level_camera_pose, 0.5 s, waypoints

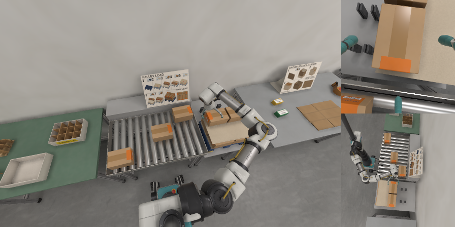R 343 866 570, 42 89 16, -12 23 -97, 158, tips 0 -85 199, 74 43 200, -74 43 200. Base. Head -12 57. Camera 1066, 0 84 54, 100 1 0
R586717392542589516488523403158t500500500i500500500m500500500 B500500500 E500500

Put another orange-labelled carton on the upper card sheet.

R552719377527590536543522412158t500500501m501500500
